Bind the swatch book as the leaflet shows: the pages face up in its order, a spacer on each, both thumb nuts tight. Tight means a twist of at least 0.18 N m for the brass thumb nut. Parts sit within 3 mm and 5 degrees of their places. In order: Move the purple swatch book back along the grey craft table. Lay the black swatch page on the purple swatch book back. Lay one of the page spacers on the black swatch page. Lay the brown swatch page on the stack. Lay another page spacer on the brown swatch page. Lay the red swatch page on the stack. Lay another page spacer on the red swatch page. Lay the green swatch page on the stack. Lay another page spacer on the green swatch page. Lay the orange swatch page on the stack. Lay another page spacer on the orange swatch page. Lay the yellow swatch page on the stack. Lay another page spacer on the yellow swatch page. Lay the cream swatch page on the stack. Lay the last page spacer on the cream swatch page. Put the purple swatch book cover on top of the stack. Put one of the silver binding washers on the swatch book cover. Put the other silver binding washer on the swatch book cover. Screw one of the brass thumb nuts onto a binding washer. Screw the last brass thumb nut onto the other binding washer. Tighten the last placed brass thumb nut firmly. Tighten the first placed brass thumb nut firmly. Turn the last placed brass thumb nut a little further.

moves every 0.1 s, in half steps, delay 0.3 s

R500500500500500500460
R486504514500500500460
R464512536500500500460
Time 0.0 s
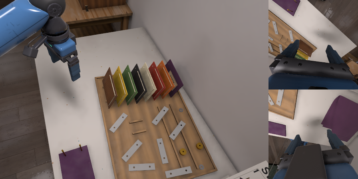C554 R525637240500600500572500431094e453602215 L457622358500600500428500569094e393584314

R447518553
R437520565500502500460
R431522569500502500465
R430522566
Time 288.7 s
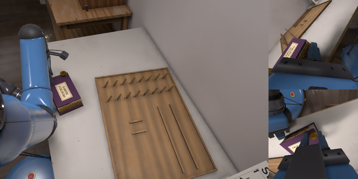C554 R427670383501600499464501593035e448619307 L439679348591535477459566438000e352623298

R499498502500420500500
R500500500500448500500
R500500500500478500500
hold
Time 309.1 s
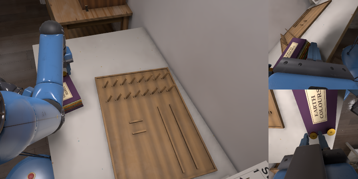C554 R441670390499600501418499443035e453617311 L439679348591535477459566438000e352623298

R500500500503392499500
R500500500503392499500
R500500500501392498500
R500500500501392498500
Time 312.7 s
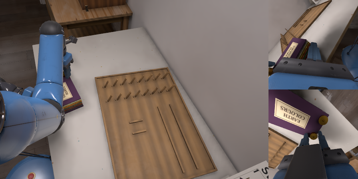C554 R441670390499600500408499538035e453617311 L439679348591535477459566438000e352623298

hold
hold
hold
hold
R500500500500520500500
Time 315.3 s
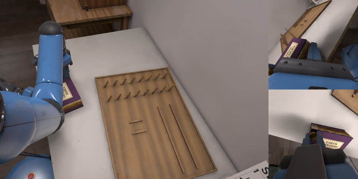C554 R441671390500600501573501432024e453617311 L439679348591535477459566438000e352623298

R500498500499608502500
R500498500499608502500
R500498500499604502500
R500498500499594502500
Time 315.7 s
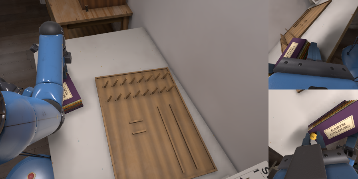C554 R441671390500600501489501401024e453617311 L439679348591535477459566438000e352623298

R500498500499568502500
R500498500499532502500
hold
hold
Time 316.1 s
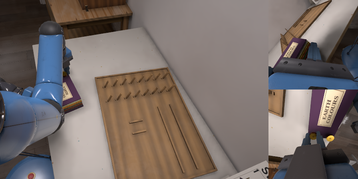C554 R441671390500600501424500434024e453617311 L439679348591535477459566438000e352623298

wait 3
R500496500
hold
hold
R500496500499500502514
R498496499499500502511
hold
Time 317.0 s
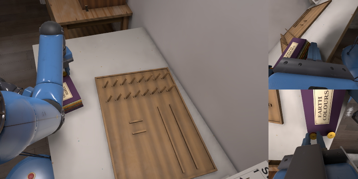C554 R441671390499600501420500441024e453617311 L439679348591535477459566438000e352623298

hold
R501500498
hold
R500502500500486500500
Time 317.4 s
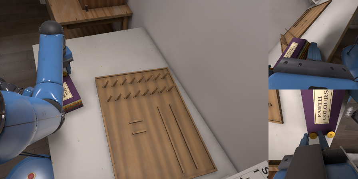C554 R440670390499600501420499441035e453617311 L439679348591535477459566438000e352623298

R500500500501460498500
R500500500501432498500
R501500498500408500500
R500500500502396501500
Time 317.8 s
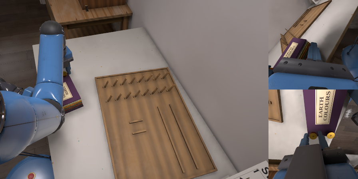C554 R441670390499600501429500430035e453617311 L439679348591535477459566438000e352623298

R500500500503392499500
R500500500501392498500
R500498500501392498500
R500498500500392500500
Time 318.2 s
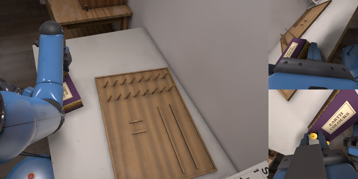C554 R441670390499600501497501400035e453617311 L439679348591535477459566438000e352623298

R501500498500392500500
R500500500503392499500
R500500500503392499500
R500500500501392498500
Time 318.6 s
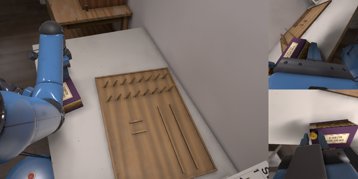C554 R441670390499600500572501431035e453617311 L439679348591535477459566438000e352623298

R500500500501392498500
R500500500501392498500
R500500500500392500500
R500500500500392500500
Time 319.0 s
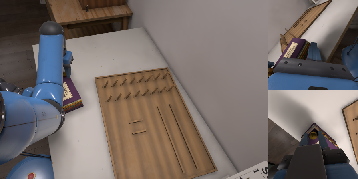C554 R441670390499600501600501496035e453617311 L439679348591535477459566438000e352623298

R500498500503392499500
R500498500503392499500
R501500498501392498500
R500500500501392498500
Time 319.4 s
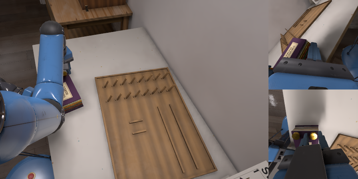C554 R441670390499600501562500578035e453617311 L439679348591535477459566438000e352623298

R500500500503392499500
R500500500502392501500
R500500500501392498500
R500498500501392498500
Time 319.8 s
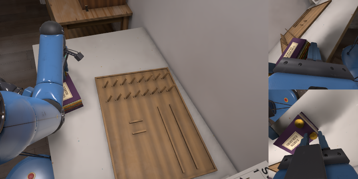C554 R441670390499600501484499599035e453617311 L439679348591535477459566438000e352623298

R498498499501392498500
R500500500502402501500
R500500500502420501500
R501500498501446498500
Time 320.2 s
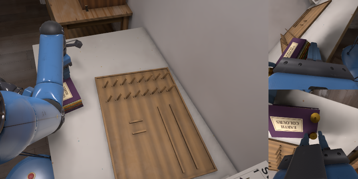C554 R441670390499600500416499554035e453617311 L439679348591535477459566438000e352623298

R501500498500476500500
hold
hold
R500498500500500500465
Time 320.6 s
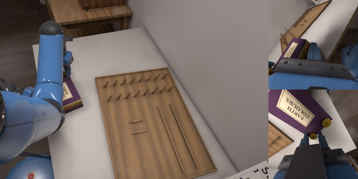C554 R441671390499600500401499515035e453617311 L439679348591535477459566438000e352623298

hold
hold
hold
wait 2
R500500500500508500500
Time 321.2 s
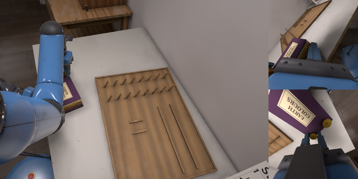C554 R441670390498600500401498514025e453617311 L439679348591535477459566438000e352623298

R500500500500540500500
R500500500500576500500
R500500500498596499500
R500500500497606501500
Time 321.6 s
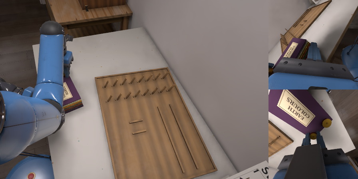C554 R441670390498600501402498521024e453617311 L439679348591535477459566438000e352623298

R500500500499608502500
R500500500499608502500
R500500500497608501500
R500500500497608501500
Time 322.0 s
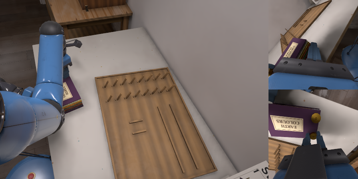C554 R441670390499600501443499582024e453617311 L439679348591535477459566438000e352623298

R500500500499608502500
R500500500499610502500
R501500498497610501500
R501500498497608501500
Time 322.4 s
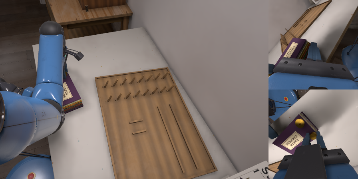C554 R440670390499600501522499598024e453617311 L439679348591535477459566438000e352623298

R501500498497608503500
R501500498499608504500
R501498498499608502500
R499498497497608501500
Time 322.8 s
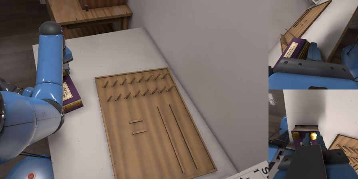C554 R441671390500600501587500549024e453617311 L439679348591535477459566438000e352623298

R499498497497610503500
R499498497499608504500
R499498497499608502500
R499498497499608502500
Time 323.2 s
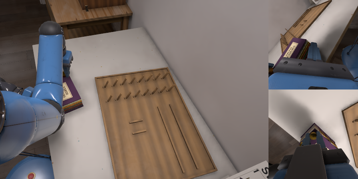C554 R441671390500600501595501469024e453617311 L439679348591535477459566438000e352623298

R498498499499602502500
R498498499499590502500
R498498499499554502500
R498498499499518502500
